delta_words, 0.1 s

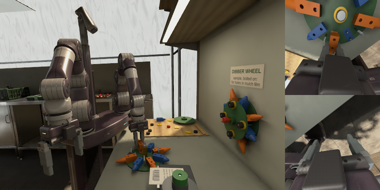R -255 256 408, 0 100 -1, -43 0 -91, 94. L -34 360 706, 0 100 1, -94 0 -34, 24. Base. Camera 403, -1 15 99, 100 4 0

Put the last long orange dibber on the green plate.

R right 0 L down 8 close 24 B500500500
